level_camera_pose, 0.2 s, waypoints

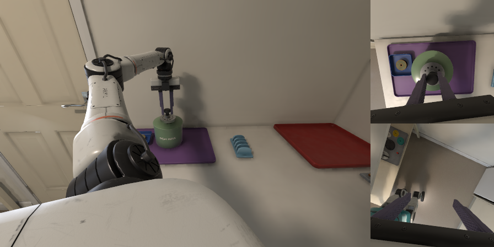R 385 112 -324, 0 100 0, 29 0 -96, 128. L -90 329 683, 0 100 0, 99 0 13, 32. Base. Head 73 30. Camera 513, 0 50 86, 100 0 0
R596528169500600500529500404128 L477582421500600500599500513032 B500500500 E500500

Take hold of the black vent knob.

L477583421500600500600500504042 E496501
